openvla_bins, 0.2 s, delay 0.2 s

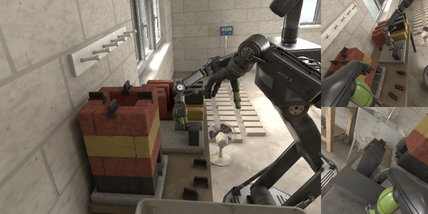R 150 109 1419, 21 90 38, -14 41 -90, 50, tips 14 15 124, 24 80 125, 6 80 125, -10 43 56, -22 42 51. L 221 -25 824, 6 89 45, 55 34 -76, 96, tips 15 12 123, 21 -106 124, 4 -106 125, -13 -107 122, -28 -104 102. Base. Camera 813, -7 -89 -44

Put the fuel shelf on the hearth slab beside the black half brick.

128 131 129 128 128 128 94 128 128 128 128 128 128 128 128 128 128 128 128 128 128 128 128 128 128 128 128 128 255 128 128 128 128 128 128 128 128 128 128 128 128 128 128 128 128 128 128
